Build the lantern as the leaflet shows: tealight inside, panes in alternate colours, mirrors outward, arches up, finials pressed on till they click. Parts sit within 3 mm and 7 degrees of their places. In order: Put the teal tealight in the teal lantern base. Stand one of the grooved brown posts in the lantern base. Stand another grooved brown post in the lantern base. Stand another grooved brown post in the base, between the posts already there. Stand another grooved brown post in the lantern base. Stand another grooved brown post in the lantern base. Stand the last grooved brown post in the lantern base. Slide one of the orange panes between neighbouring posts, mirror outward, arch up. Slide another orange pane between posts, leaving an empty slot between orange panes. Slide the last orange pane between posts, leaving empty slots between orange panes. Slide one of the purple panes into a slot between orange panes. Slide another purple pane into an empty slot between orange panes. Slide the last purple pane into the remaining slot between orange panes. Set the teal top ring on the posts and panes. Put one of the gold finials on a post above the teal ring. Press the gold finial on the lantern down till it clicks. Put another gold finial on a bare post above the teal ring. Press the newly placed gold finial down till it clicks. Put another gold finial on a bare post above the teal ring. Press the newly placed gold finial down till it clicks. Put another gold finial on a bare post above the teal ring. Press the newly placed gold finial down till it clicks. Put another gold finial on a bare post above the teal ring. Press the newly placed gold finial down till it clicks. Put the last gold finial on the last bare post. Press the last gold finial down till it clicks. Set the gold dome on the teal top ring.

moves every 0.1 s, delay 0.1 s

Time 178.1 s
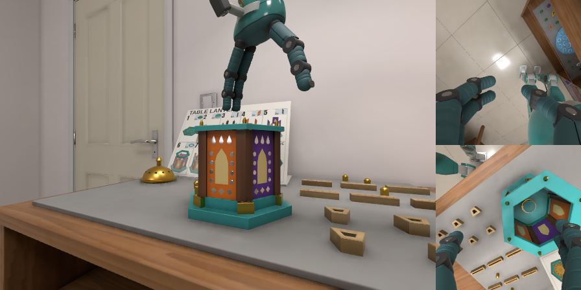C500 R517478324504600499443503582126t500425645i512573647m488573647e586435312 L402470245500600500591500542035t500527645i512475646m488475646e375442182 E475500

R500488500i500487500m500488500
R499480501i500488500m500488500
R499471503500501500500t500507500i500489500m500489500
R497473514500504500500t500506500i500488500m500489500
R494484528500506500500t500506500i500488500m500489500e484493503
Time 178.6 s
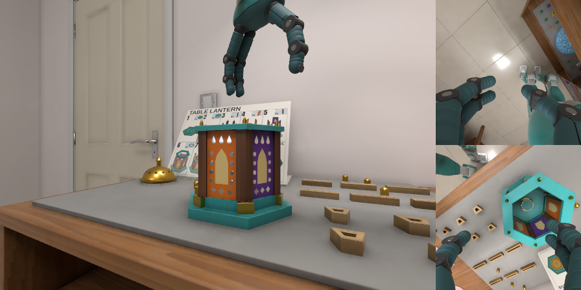C500 R516468326503600499445503583101t500439646i512557647m488558647e583432312 L402470245500600500591500542035t500527645i512475646m488475646e375442182 E475500

R491493538500508500500t500506500i500488500m500489500
R491499541501510500500t500507500i500488500m500489500
R491503541501510500500t500508500i500488500m500489500
R491502542501509501500t500508500i500488500m500489500
R491503542501510501500t500509500i500488500m500488500
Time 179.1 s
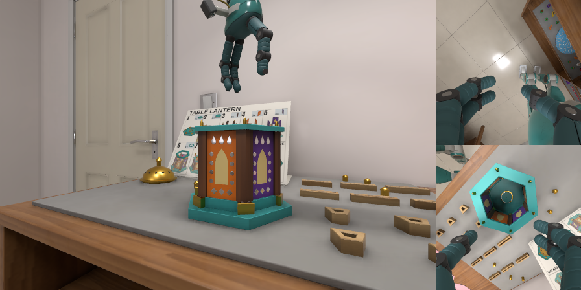C500 R512466347503600498459503591074t500450646i512539647m488542647e571432316 L402470245500600500591500542035t500527645i512475646m488475646e375442182 E475500

R491503541501510500500t500509500i500488500m500488500
R491506541501509500500t500509500i500489500m500488500e468502505
R491509540501509501500t500510500i500495500m500493500
R492515537502509501500t500512500i500495500m500494500
R493524534502508500500t500512500m500496500
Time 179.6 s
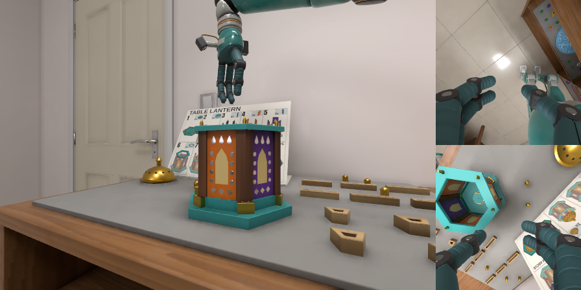C500 R507468369501600498476502597046t500463646i512525647m488527647e553435320 L402470245500600500591500542035t500527645i512475646m488475646e375442182 E475500

R494532528501506500500t500502499m500497499
R495537519501504500500t500505499i500495499m500494499
R497540512501503500500t500505500i500499500m500499500
R499541505t500507499i500496499m500497499
R500542502t500512497i500493498m500493498
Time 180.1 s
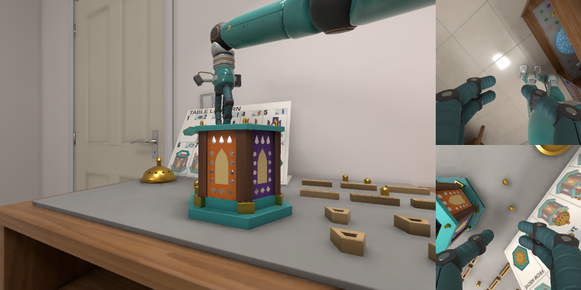C500 R504488380502600499486501599031t500474645i512521646m488522646e549446324 L402470245500600500591500542035t500527645i512475646m488475646e375442182 E475500

R500542501t500501500i500502500m500501500
R500540500m500503501
R500537500
R500530500
R500521500
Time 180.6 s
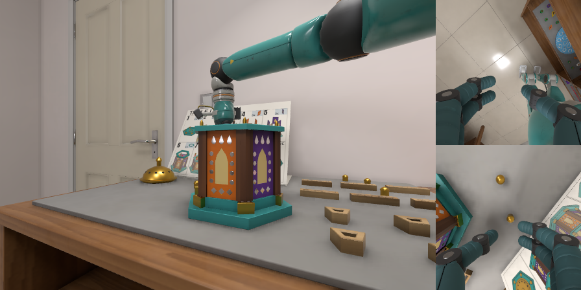C500 R504509381501600499485501599029t500476645i512522646m488522646e554455327 L402470245500600500591500542035t500527645i512475646m488475646e375442182 E475500

R500512500
hold
R500501499
hold
R500500500t500501500m500499500
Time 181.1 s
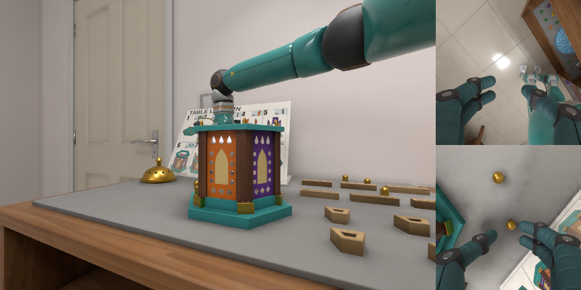C500 R504514380501600499485501599030t500476645i512523646m488523647e555456327 L402470245500600500591500542035t500527645i512475646m488475646e375442182 E475500

R500505501
R500513501t500505498i500496499m500496499
R500517501500500501500t500503500i500497500m500497500e501504501
R500518501t500504499m500497499
R500512500t500509497i500494498m500493498
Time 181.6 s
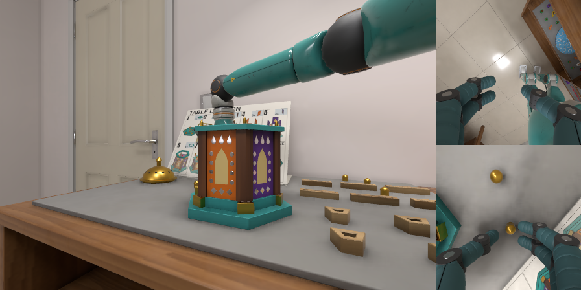C500 R504519381500600499486501599023t500479645i512520646m488520646e555458327 L402470245500600500591500542035t500527645i512475646m488475646e375442182 E475500

R500506499t500501500i500499500m500498500
Rt500505499i500495499m500495499
Rt500498502i500500501m500501501
Rt500497502i500502501m500502501
Rt500501502i500498501m500498501
Rt500503501i500497501m500497501
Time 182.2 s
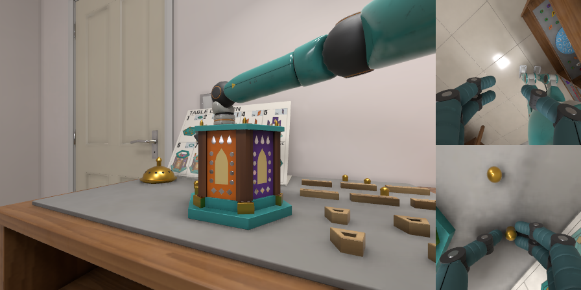C500 R504522381500600499486501599018t500482645i512518646m488517646e555459327 L402470245500600500591500542035t500527645i512475646m488475646e375442182 E475500

Rt500505500
Rt500505500i500495500m500495500
Rt500505500i500495500m500495500
Rt500505500i500495500m500495500
Rt500502499i500499499m500499499
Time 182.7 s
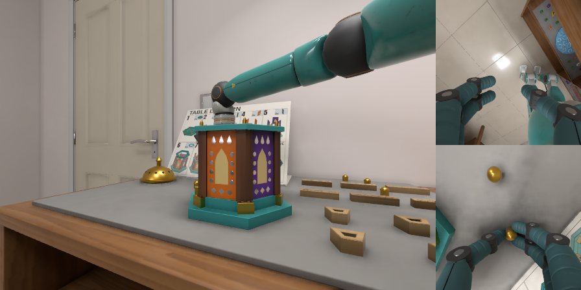C500 R504522381500600499486501599007t500488646i512513647m488511647e555459327 L402470245500600500591500542035t500527645i512475646m488475646e375442182 E475500

Rt500505497i500496498m500497498
Rt500508496i500494497m500495497
Rt500509496i500493497m500493497
R500494500
R500485500t500507497m500494498
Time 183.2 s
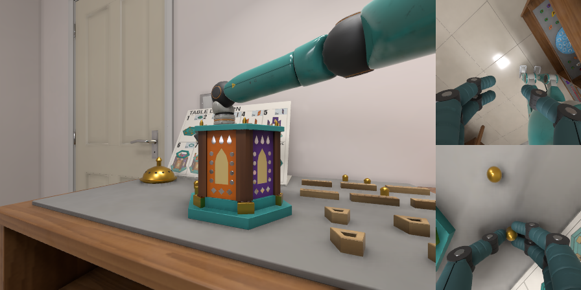C500 R504521381500600499486501599004t500490645i512512646m488510646e555458327 L402470245500600500591500542035t500527645i512475646m488475646e375442182 E475500

R500472501i500493497
R500460500
R499453499
R500450498
R500450493
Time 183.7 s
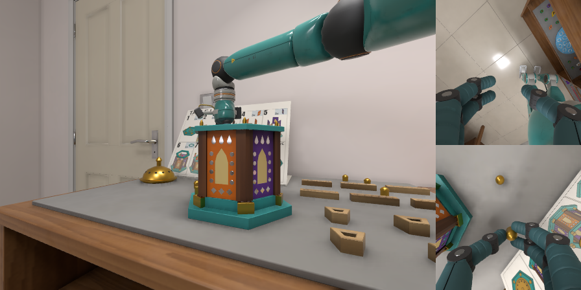C500 R504499381500600499486501599004t500490645i512512646m488510646e553449325 L402470245500600500591500542035t500527645i512475646m488475646e375442182 E475500

R501452485500501499500
R502459474500502499500
R503469463500503500500e526478491
R504479457500503500500e531481490
R503486455500503499500
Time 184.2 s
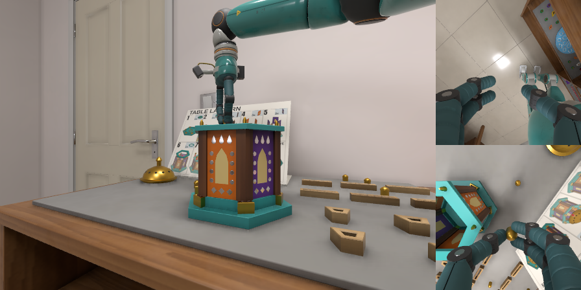C500 R505480365501600500489500599004t500490645i512512646m488510646e563438321 L402470245500600500591500542035t500527645i512475646m488475646e375442182 E475500

R502496464
R501509481499501500500
R500513493
R500509498
hold
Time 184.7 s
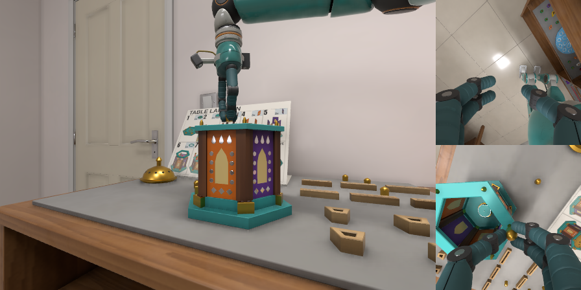C500 R506482354501600500491500600004t500490645i512512646m488510646e569437319 L402470245500600500591500542035t500527645i512475646m488475646e375442182 E475500

hold
R500500500
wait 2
R500502500
R500504500
R501505499
R501505499
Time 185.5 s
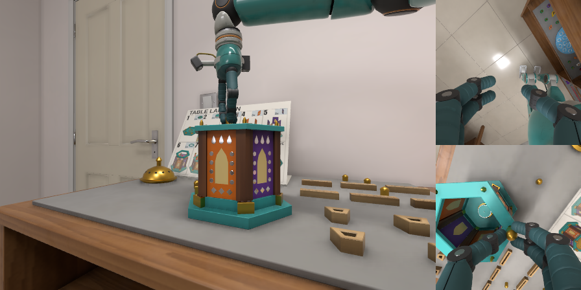C500 R506483354501600500491501600004t500490645i512512646m488510646e570438319 L402470245500600500591500542035t500527645i512475646m488475646e375442182 E475500

R500505500
R500505501
R500505500
R500504500
hold
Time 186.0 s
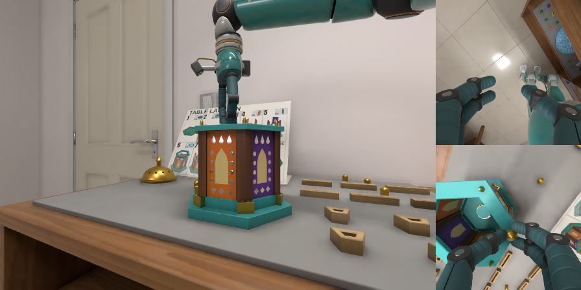C500 R506486354501600499491501600004t500490645i512512646m488510646e570439320 L402470245500600500591500542035t500527645i512475646m488475646e375442182 E475500

hold
Rt500505498i500495498m500496499
Rt500502499i500498499m500499499
Rt500499500i500501500m500501500
Rt500498500i500502500m500502500
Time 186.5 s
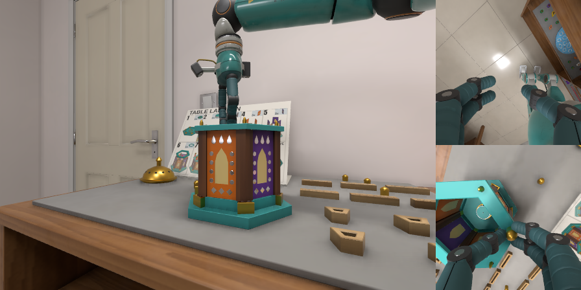C500 R506486354501600500491501600005t500489645i512513646m488511646e570439320 L402470245500600500591500542035t500527645i512475646m488475646e375442182 E475500

Rt500497500i500503500m500503500
Rt500496500i500504500m500505500
Rt500487500i500512500m500513500
Rt500484500i500514500m500516500
Ri500511500
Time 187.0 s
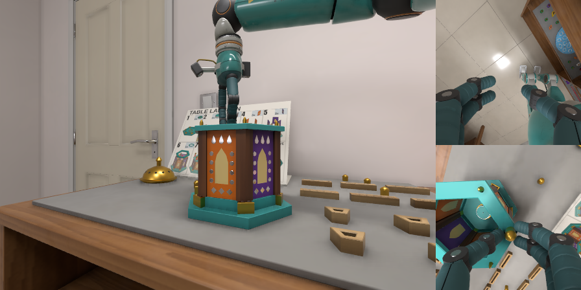C500 R506486354501600500491501600022t500480645i512520646m488519646e570439320 L402470245500600500591500542035t500527645i512475646m488475646e375442182 E475500

hold
hold
hold
hold
R500499500
hold
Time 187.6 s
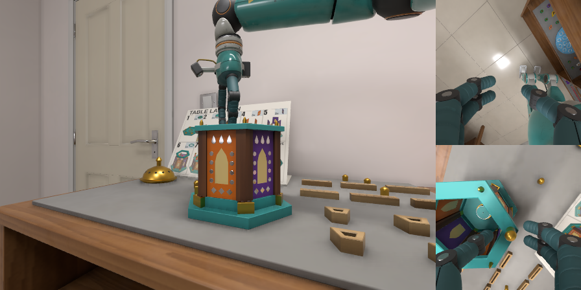C500 R506486354501600500491501600042t500470645i512529646m488529646e570439320 L402470245500600500591500542035t500527645i512475646m488475646e375442182 E475500

hold
hold
R500499499
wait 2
R500502500
R500510500
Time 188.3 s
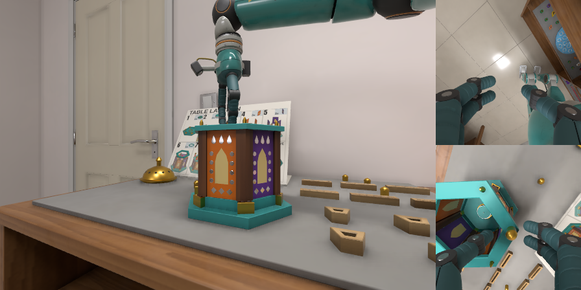C500 R506486354501600500491501600042t500470645i512529646m488529646e570439320 L402470245500600500591500542035t500527645i512475646m488475646e375442182 E475500

R500520500
R500531501
R500538502e504513504
R500536502e503510503
R500528502
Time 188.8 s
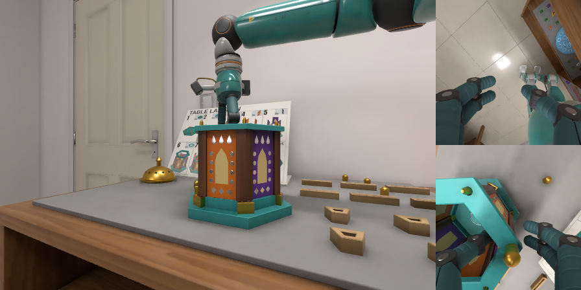C500 R506500354501600499491501600042t500470645i512529646m488529646e572444322 L402470245500600500591500542035t500527645i512475646m488475646e375442182 E475500

R500521501
R500515500
R500511500
R501513500
R501513500
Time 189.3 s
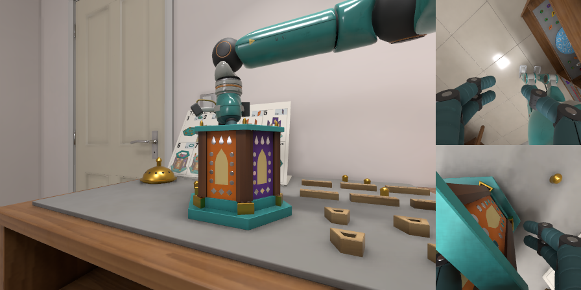C500 R506508355501600500491500600042t500470645i512529646m488529646e572447323 L402470245500600500591500542035t500527645i512475646m488475646e375442182 E475500

R501511500
R501503500
R502493500
R501477499
R500461497
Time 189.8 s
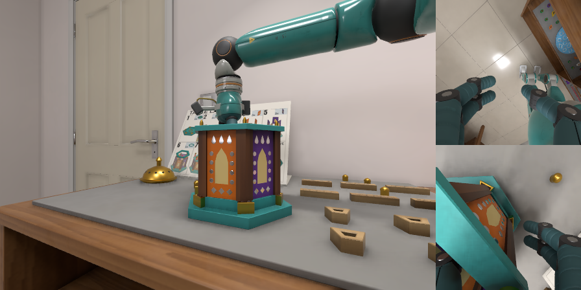C500 R506504354501600499491501600042t500470645i512529646m488529646e572445322 L402470245500600500591500542035t500527645i512475646m488475646e375442182 E475500

R500455497e497480493
R500457498
R500466500
R500477500
R500488500
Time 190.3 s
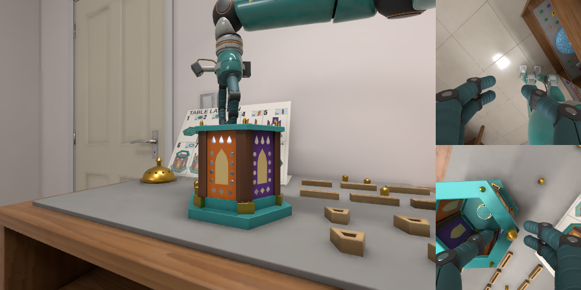C500 R506484354501600500491500600042t500470645i512529646m488529646e570438319 L402470245500600500591500542035t500527645i512475646m488475646e375442182 E475500

hold
hold
hold
R499490505t500504500i500495500m500496500
R496481509
R485477511500496501500t500504500
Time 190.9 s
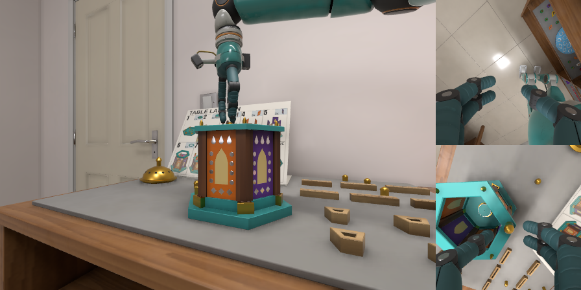C500 R506479356501600500491501600036t500473645i512526646m488527646e568436319 L402470245500600500591500542035t500527645i512475646m488475646e375442182 E475500

R474481512501490501500t500500501i500500501m500499500
R463499505502482500500t500506499i500495499m500496500
R459519500503476501500t500502500i500498500m500498500
R470533512503473501500t500507498i500494498m500496499
R484538526503473501500t500499500i500501500m500499500
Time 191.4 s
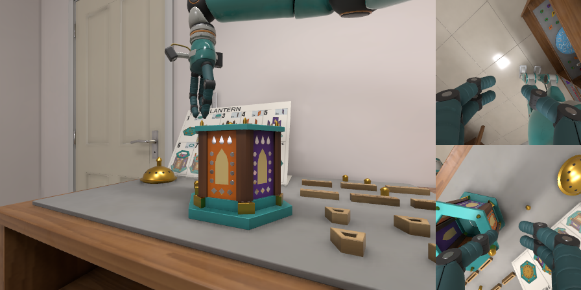C500 R488481360499600503457497590028t500477645i512522646m488523646e552439322 L402470245500600500591500542035t500527645i512475646m488475646e375442182 E475500

R494544529503479501500m500500501
R498547526502487501500t500497501e494520507
R499549520e496520506
R499546515501499500500e496523506
R499538510
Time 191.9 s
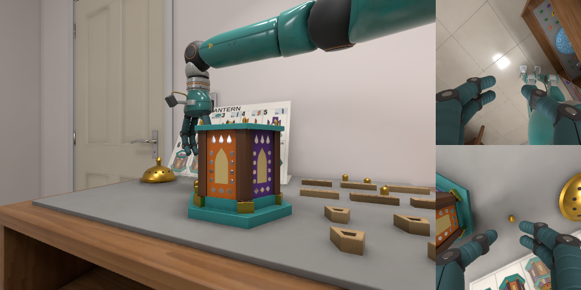C500 R486507373498600505438495579030t500476645i512523646m488523647e547452326 L402470245500600500591500542035t500527645i512475646m488475646e375442182 E475500

R499525506
R500514502
R500504500
hold
hold
R501508500500499501500m500499499
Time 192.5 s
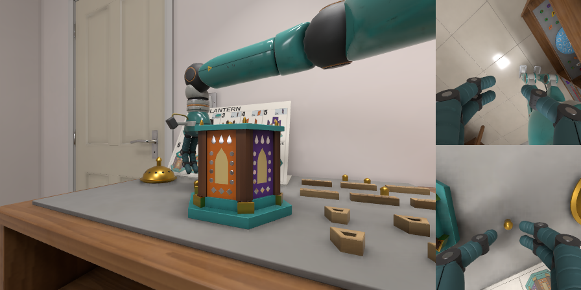C500 R486514375498600505439494579030t500476645i512523646m488523647e547455326 L402470245500600500591500542035t500527645i512475646m488475646e375442182 E475500

R501516499t500508498i500495499m500493498
R501519499t500503500i500498500m500496500
R500517500t500506498i500495499m500495499
R500511500t500515494i500487496m500488496
Rt500502500i500499500m500498500
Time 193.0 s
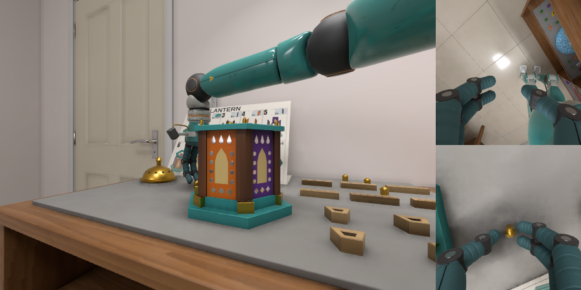C500 R486522374497600505438494578020t500481644i512519646m488518646e548459327 L402470245500600500591500542035t500527645i512475646m488475646e375442182 E475500

Rt500507498i500494498m500494498
Rt500491504i500506503m500506503
Rt500493503i500504502
Rt500492503
Rt500503501i500496500m500496500
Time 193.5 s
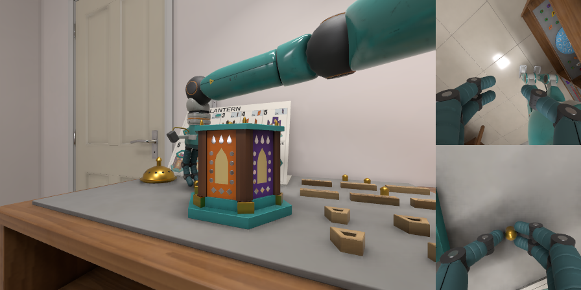C500 R486522374497600505438494578020t500481645i512518646m488518647e548459327 L402470245500600500591500542035t500527645i512475646m488475646e375442182 E475500

Ri500495500
Rt500505500
Rt500506500i500495500m500495500
Rt500505500i500495500m500496500
Rt500505500i500495500m500496500
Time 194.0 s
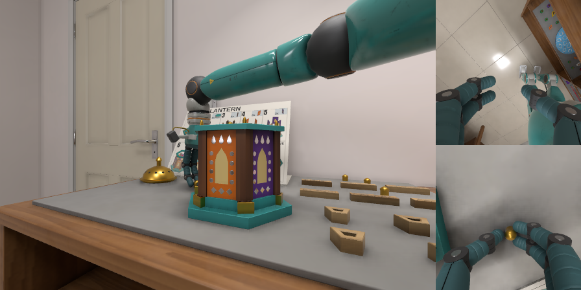C500 R486522374497600505438494578009t500486646i512513647m488512646e548459327 L402470245500600500591500542035t500527645i512475646m488475646e375442182 E475500

Rt500501500i500500499m500495500
Rt500504498i500498499m500498499
Rt500507497i500495498m500496498
Rt500510495i500493497m500495497
R500498500t500508497i500494498m500496498
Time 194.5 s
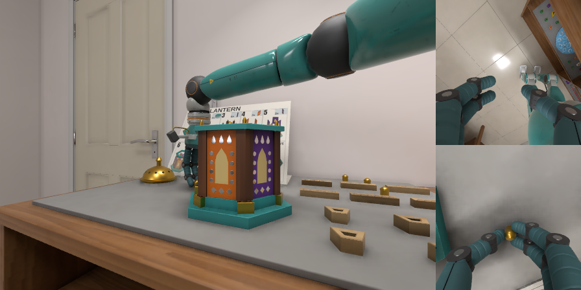C500 R486522374497600505438494578006t500488646i512512646m488510646e548459327 L402470245500600500591500542035t500527645i512475646m488475646e375442182 E475500

R500489500i500494498m500496498
R500478500m500495498
R500466500
R500457499
R501452495500498500500t500507497i500493498
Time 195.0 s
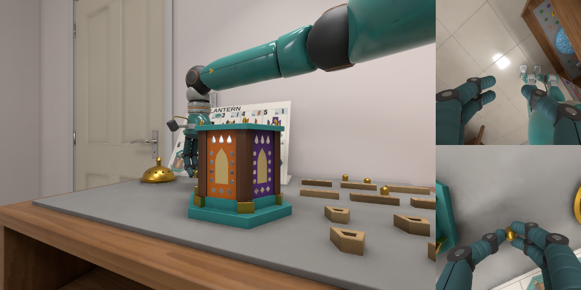C500 R486510374497600505438494578005t500489645i512511646m488510646e547453326 L402470245500600500591500542035t500527645i512475646m488475646e375442182 E475500

R502453488500496499500
R504456478500493499500t500508497e512474492
R506463469500490500500i500493497m500494498
R508469462500488500500
R508476458499487499500
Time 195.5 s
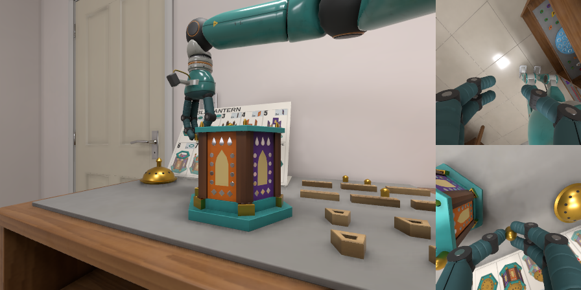C500 R489488363496600506428493570004t500489645i512511647m488510646e556442322 L402471245500600500591500542035t500527645i512475646m488475646e375442182 E475500

R507477458499487500500
R507483463500488500500
R505496475500492500500
R502508487499496500500
R500510496
